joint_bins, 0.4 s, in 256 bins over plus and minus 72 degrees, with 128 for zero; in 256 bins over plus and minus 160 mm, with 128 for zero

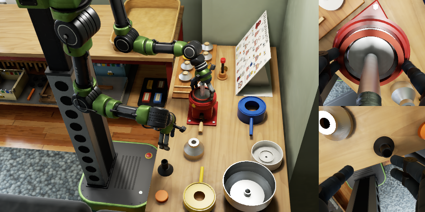R joints 19 -14 116 41 -102 94, 384 -248 912, 0 0 -100, -25 -97 0, 57, tips 0 -38 145, 12 36 146, -12 36 146. L joints -15 -2 102 17 -64 152, 504 82 895, -1 0 -100, 77 -64 -1, 95, tips 0 56 146, 12 -57 147, -12 -57 147. Torso joints 735. Base. Camera 614 -1252 2190, -17 68 -72, 98 16 -9

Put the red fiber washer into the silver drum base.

131 127 125 127 128 121 116 128 128 128 128 128 128 128 128 128 128 128 128 128 128 128 163 128 130 128 128 127 129 128 127 128 128 128 128 128
